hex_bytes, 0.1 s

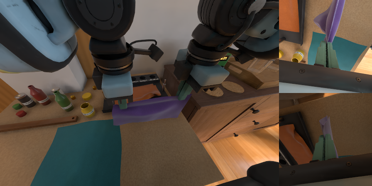R 130 203 209, -2 100 9, 21 9 -97, 2. L -47 202 174, -2 100 8, 19 9 -98, 2. Base. Head -11 43. Camera 366, 0 68 73, 100 0 0

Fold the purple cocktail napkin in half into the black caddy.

7DC7AB80281C8047FFF217DE7AC7FC82C7FC800FFF800800800800800
